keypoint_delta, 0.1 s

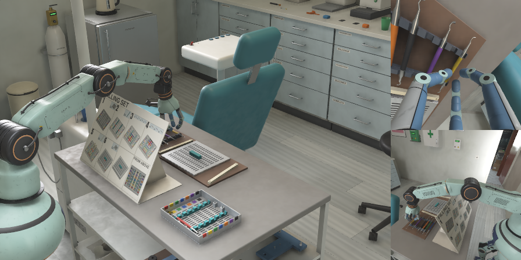R -123 970 2022, 17 98 14, 75 -22 63, 17, tips 0 -17 147, 14 8 147, -14 8 147. Base. Camera 1015, -1 44 90, 100 3 0

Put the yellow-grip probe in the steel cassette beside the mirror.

R500511500496500497502498503t500500500i500500500m500500500 B500500500
